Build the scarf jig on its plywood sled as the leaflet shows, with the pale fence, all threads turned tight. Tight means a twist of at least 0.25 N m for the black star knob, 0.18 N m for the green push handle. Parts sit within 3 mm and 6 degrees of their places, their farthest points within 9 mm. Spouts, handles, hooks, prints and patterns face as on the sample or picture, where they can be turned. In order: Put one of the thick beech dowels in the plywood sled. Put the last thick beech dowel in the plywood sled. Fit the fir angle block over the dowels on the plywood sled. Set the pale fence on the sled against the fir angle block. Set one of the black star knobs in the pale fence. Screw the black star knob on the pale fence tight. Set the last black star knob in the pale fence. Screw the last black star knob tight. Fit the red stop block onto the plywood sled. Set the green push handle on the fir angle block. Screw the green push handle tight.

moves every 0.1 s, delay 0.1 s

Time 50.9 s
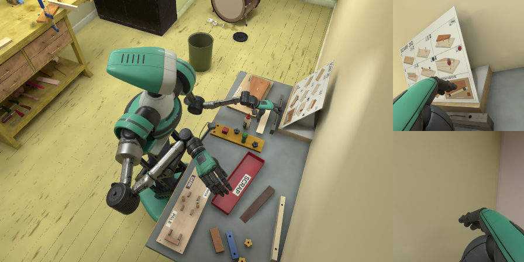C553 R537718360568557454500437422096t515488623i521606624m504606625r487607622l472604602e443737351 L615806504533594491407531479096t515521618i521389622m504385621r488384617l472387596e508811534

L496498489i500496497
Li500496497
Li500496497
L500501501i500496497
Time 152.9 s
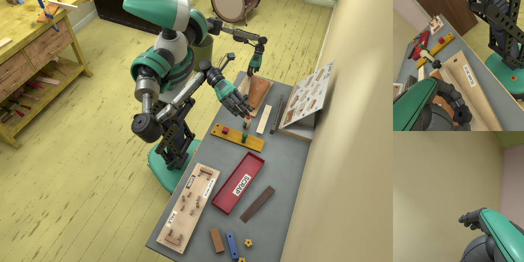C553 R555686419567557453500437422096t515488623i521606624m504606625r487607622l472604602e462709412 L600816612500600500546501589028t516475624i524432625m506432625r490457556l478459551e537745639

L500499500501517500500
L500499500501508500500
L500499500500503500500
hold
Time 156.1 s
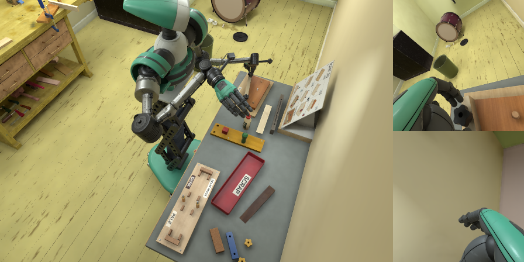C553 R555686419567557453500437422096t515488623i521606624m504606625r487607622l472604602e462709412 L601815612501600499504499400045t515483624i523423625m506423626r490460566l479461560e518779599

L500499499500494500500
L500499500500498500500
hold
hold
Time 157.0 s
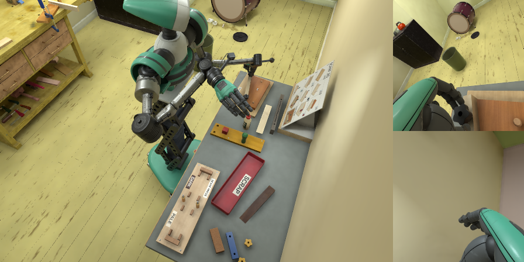C553 R555686419567557453500437422096t515488623i521606624m504606625r487607622l472604602e462709412 L601815612500600500512500401030t515476625i524431626m506431626r490460566l479461560e520779597

L500501500500545500500t500492498i500501499m500502498r500500497l500500498
L500500500500553500500t501489497i499502499m500503498l501500497e461492547
L500500500499554500500r500500497
L500500501499554500500t500489497i499506499m500506498r500500497l501499497
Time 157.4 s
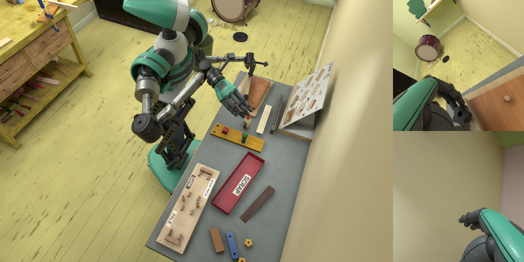C553 R555686419567557453500437422096t515488623i521606624m504606625r487607622l472604602e462709412 L601816612499600500457499410029t516475624i524431625m506431625r490460564l479461558e508778610

L500499501499554499500i500506499e474471552
L500499501500554499500r500500497l500500498
L500500501500554500500r499500497l500500498
L501499501499553500500
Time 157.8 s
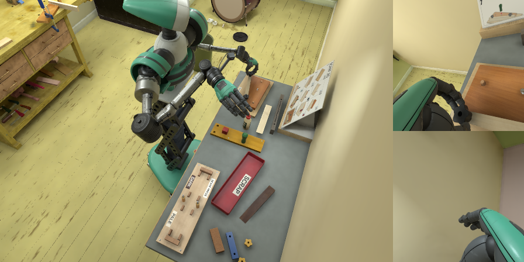C553 R555686420567557453500437422096t515488623i521606624m504606625r487607622l472604602e462709412 L600816612499600500406499466028t516475624i524431625m506431625r491460560l479460555e497767631

L500499501498551500500r500499497l500499498
L500500500499548500500
L501500500499545500500
L501500501499544500500r499499499l500499499
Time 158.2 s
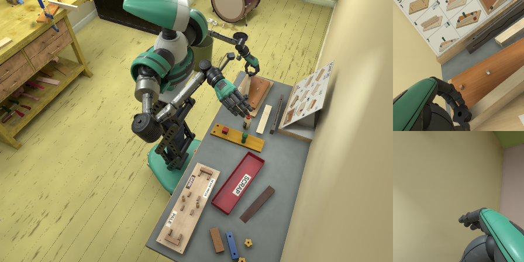C553 R555686420567557453500437422096t515488623i521606624m504606625r487607622l472604602e462709412 L600816612498600500408498538028t515475624i524432625m506431625r490459557l479460552e502747650

L501499501499545500500
L501499500499547500500
L501499500499550500500t500489498r500498499l500499499
L501499500500553500500
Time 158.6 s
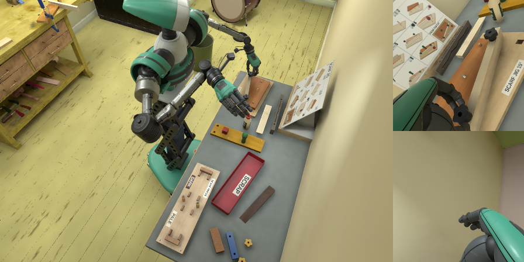C553 R555686419567557453500437422096t515488623i521606624m504606625r487607622l472604602e462709412 L600816612498600500450499586028t515475624i524432625m506431625r490458556l478459551e515740651

L501500500500554500500
L501499500500552500500
L500499499500546500500
L500499499500536500500
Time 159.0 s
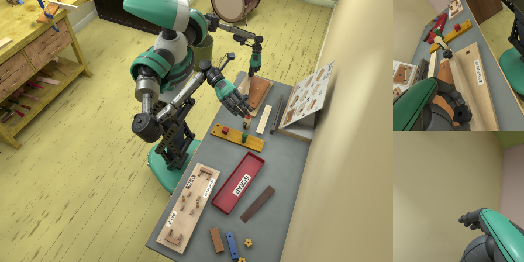C553 R555686420567557453500437422096t515488623i521606624m504606625r487607622l472604602e462709412 L600816612499600500523500597028t516475624i524432625m506431625r490457556l478458551e532742644

L500499499500522500500
L500500499501510500500
L500500499501505500500
L500499499500504500500t499491498i499504499m500504499
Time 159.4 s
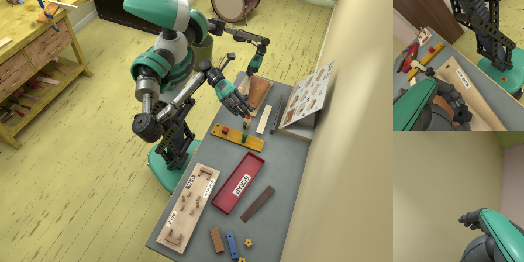C553 R555686420567557453500437422096t515488623i521606624m504606625r487607622l472604602e462709412 L601816612500600500556500583028t516475624i524432625m506431625r490457556l478458551e540744638

L500499500500504500500t499493498
L501500500500503501500t499492498
hold
L500499499
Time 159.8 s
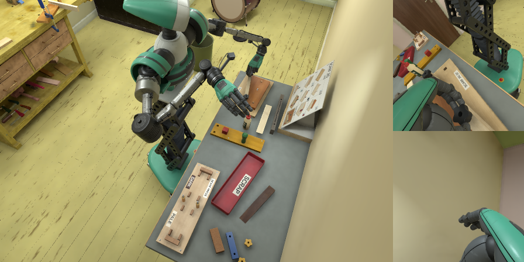C553 R555686420567557453500437422096t515488623i521606624m504606625r487607622l472604602e462709412 L601816612499600500560501580029t516475624i523431625m506431625r490457556l478458551e541745637

hold
Li500504499
Lt499495499i500502499m500502499
L500500499500499499500t500498500i500501500m500501500
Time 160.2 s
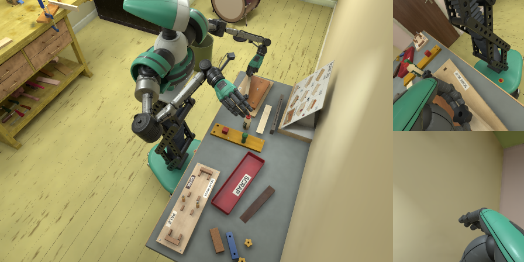C553 R555686420567557453500437422096t515488623i521606624m504606625r487607622l472604602e462709412 L601816612499600500560501580029t516475624i523432625m506431625r490457556l478458551e541745637

L500500500500495499500t500501500i500499500m500499500
L500499500500488500500t500501500i500499500m500499500
L500500500500480500500t500502500i500498500m500498500
L500500500500466500500t500502500i499497500m500497500
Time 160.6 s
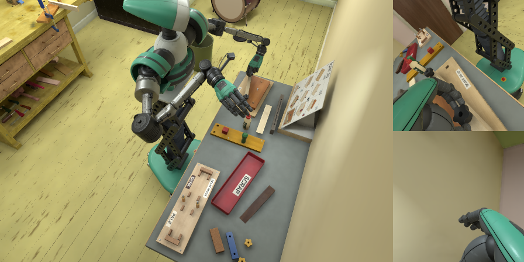C553 R555686419567557453500437422096t515488623i521606624m504606625r487607622l472604602e462709412 L601816612499600500554500584032t516477624i524431625m506430625r490457556l478458551e539745638

L499500501500454500500t500505500i499493500m500494500r500501502l500501501
L499499501500448500500i500494500r500502504l500501503
L499499501500447500500r500504505l501502506
L500499500500446500500r500502506l501501504
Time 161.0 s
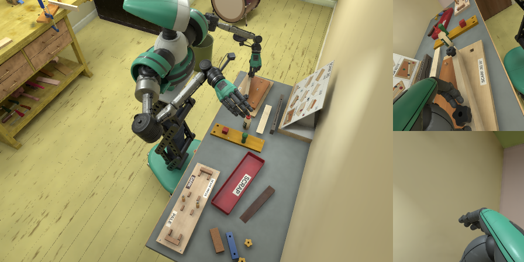C553 R555686420567557453500437422096t515488623i521606624m504606625r487607622l472604602e462709412 L601816612499600500497499600042t516481624i523424625m506425625r490458557l478459552e527741648

L500500501500447499500t499501500m500499500r500500504
L500500500500450499500r500499503l500500502e464502506
L499500500500454499500r500500502e463521495
L500499500500455499500r500500502e465533486
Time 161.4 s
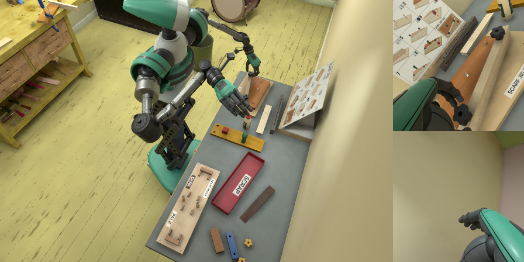C553 R555686420567557453500437422096t515488623i521606624m504606625r487607622l472604602e462709412 L600816613498600500429498571045t515483624i524423625m506423625r490459563l478460556e511738653

L500500500500455499500r500500502l500500501
L500500500501453499500
L500500500501450500500l501500501
L501500499501447500500
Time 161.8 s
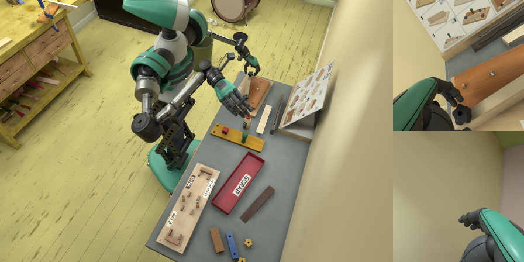C553 R555686420567557453500437422096t515488623i521606624m504606625r487607622l472604602e462709412 L600816612499600499401499513045t515483624i524423625m506423625r490460566l478460558e498753645

L501500499501446500500
L501500499501447500500l500501501
L500500499501447501500
L500500498501447501500e532524450
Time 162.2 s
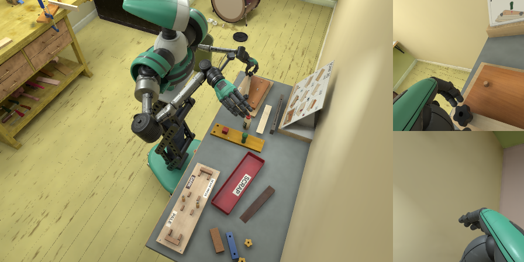C553 R555686419567557453500437422096t515488623i521606624m504606625r487607622l472604602e462709412 L601816612500600498419499441045t515483624i524423625m506423625r490459566l479460559e499771625

L500500497501447501500
L500500498501449501500
L500500498501456501500
L500500498501466501500e530499474
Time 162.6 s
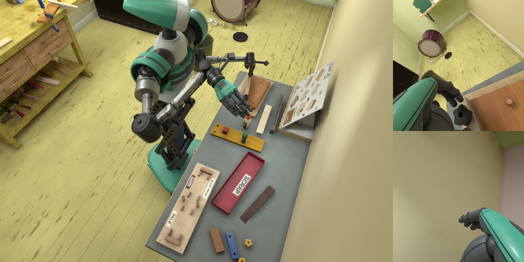C553 R555686420567557453500437422096t515488623i521606624m504606625r487607622l472604602e462709412 L601816612501600499481499402045t515483624i524423625m506423625r490460566l479461559e512779605

L500499498500478501500
L500499499500487501500
hold
hold
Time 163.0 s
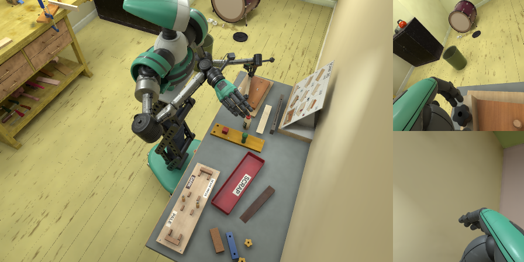C553 R555686419567557453500437422096t515488623i521606624m504606625r487607622l472604602e462709412 L601816612501600499516499401045t515483624i524423625m506423625r490460566l479461559e521779597

hold
L500500500500501500500t500498500i500501500m500502500
L500500500500503500500t500493500i500507500m500507500
L500500500500507500500t500488500i500512500m500512500
L500500500500514500500t500489500i500512500m500512500
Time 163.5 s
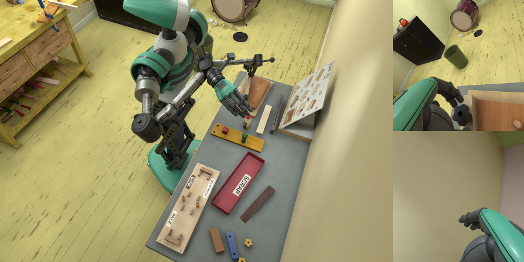C553 R555686419567557453500437422096t515488623i521606624m504606625r487607622l472604602e462709412 L601816612500600500518500402043t515482624i524424625m506424625r490460566l479461559e521779597

L500500501500530500500t500499500i500500499m500501500
L500500500500545500500t501495498i499500499m500501498r500500498l500500499
L499500500500553500500t501489497i499501499m500503497r500500497l501500497e462492547
L500500500500554500500i499504499
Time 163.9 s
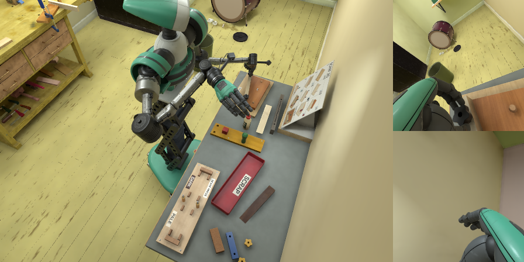C553 R555686419567557453500437422096t515488623i521606624m504606625r487607622l472604602e462709412 L601816612500600500477500403030t515476625i524431625m506431626r490460566l478461559e512779605

L500499501500555500500t500490498i500506499m500506499r500500497l501499497
L500499501499555500500r500500497e473470552
L500499501499555500500t499490498l500500498
L500499501499554500500r500500497l500500498
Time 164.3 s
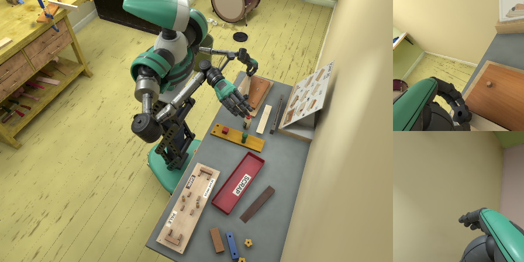C553 R555686420567557453500437422096t515488623i521606624m504606625r487607622l472604602e462709412 L600816612499600500415499448028t516475624i524431625m506431625r490460562l479460556e499771626

L500500501499553499500l500500498
L500500500499552500500
L500500500499549500500m500506498r500499497l500499498
L501500501499546500500
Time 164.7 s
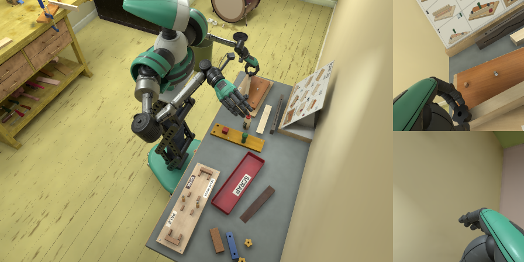C553 R555686420568557453500437422096t515488623i521606624m504606625r487607622l472604602e462709412 L600816612499600500402499522028t515474624i524431625m506431626r490460559l479460553e500751646

L501500501499544500500e529476510
L501499501499544500500
L501499500499546500500r499499499l500499499
L501499500499550500500
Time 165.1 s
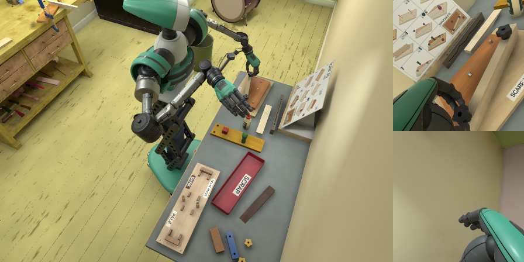C553 R555686419567557453500437422096t515488623i521606624m504606625r487607622l472604602e462709412 L600816612499600500436499577028t515475624i524432625m506431625r490459557l478459552e512740652

L501499500500553500500
L501500500500554500500
L500499500500553500500
L500499500500547500500
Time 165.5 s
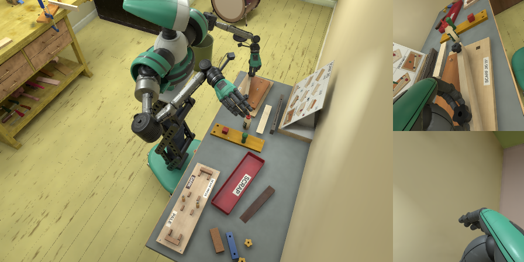C553 R555686420567557453500437422096t515488623i521606624m504606625r487607622l472604602e462709412 L600816612499600500505500600028t515475624i524432625m506431625r490458556l478458551e528741646

L500499499500538500500
L500499499500526500500
L500500499500516500500
L500499500501508500500
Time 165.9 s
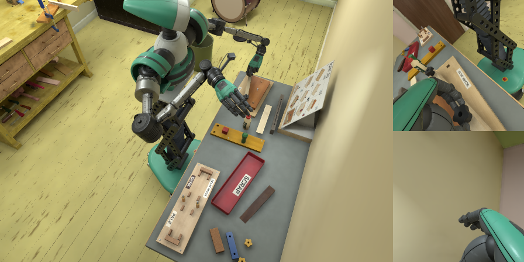C553 R555686420567557453500437422096t515488623i521606624m504606625r487607622l472604602e462709412 L601816612499600499557501582028t515475624i524432625m506431625r490458556l478458551e540744638

hold
hold
hold
L500499499500498500500t500492498i499503499m500504498r500499500
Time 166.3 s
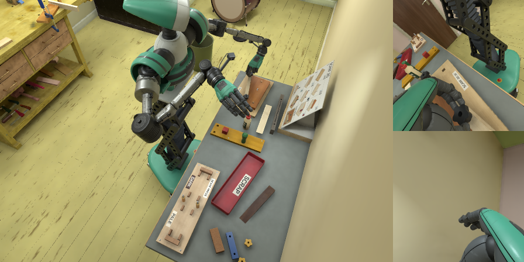C553 R555686419567557453500437422096t515488623i521606624m504606625r487607622l472604602e462709412 L601816612499600500563500578028t515475624i524432625m506431625r490458556l478458551e541745636

L500499499500496500500t500497500i500501500m500501500
L500499500500490500500t500501500i500499500m500499500r500501500
L500499500500481500500t500501500i500499500m500499500r500501500
L500500500500467500500t500502500i500498500m500498500
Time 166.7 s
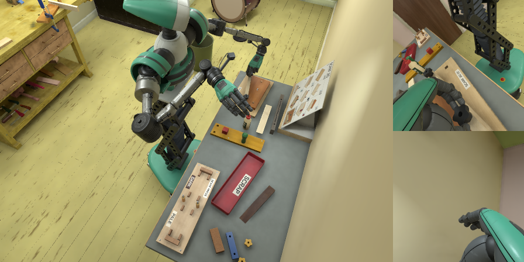C553 R555686420567557453500437422096t515488623i521606624m504606625r487607622l472604602e462709412 L601816612499600500554500584031t515476625i524431625m506430626r490458556l478458551e540745637

L500500500500454499500t500502500i500497500m500498500
L499500501500448499500t500506500i500494500m500494500r500500501l500501501
L499499501499447500500r500502503
L499500501499447500500i499496500r500501506l501502505
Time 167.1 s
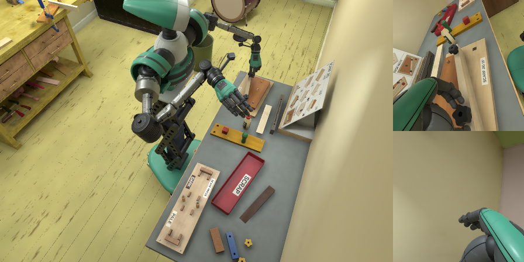C553 R555686420567557453500437422096t515488623i521606624m504606625r487607622l472604602e462709412 L600816612499600501492499600040t514480625i524426625m506426625r490459557l478459551e528741647

L500500501500447499500r500501504l501501504
L500500500501450499500r500500503
L499500499500455500500r500500502l501501503e469507502
L499500499500457500500r500500502e466530490
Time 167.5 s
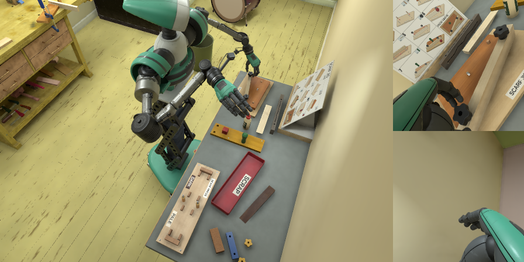C553 R555686420567557453500437422096t515488623i521606624m504606625r487607622l472604602e462709412 L600816613498600500432499574044t514483625i524423625m506424625r490460562l478460555e513736654

L500500500500456499500r500500502l501501503
L501499501501455499500r500500502l500500502
L500500500501452499500r500500502
L500500499501448500500
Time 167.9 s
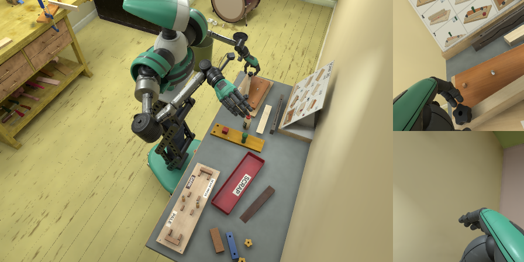C553 R555686420567557453500437422096t515488623i521606624m504606625r487607622l472604602e462709412 L600816613499600499401499512044t514483625i523423625m506424625r490460565l479461559e500750647

L500500499500446500500
L501500498500446500500
L500501498501446501500
L500501498501446501500
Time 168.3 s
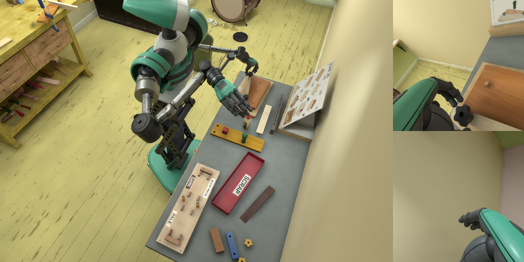C553 R555686419567557453500437422096t515488623i521606624m504606625r487607622l472604602e462709412 L601816612500600498421499439044t514483625i523423625m506424625r490460566l479461559e498770628

L500501498501447501500
L500501498500448501500e539512454
L500500497500454502500
L500500498501463502500
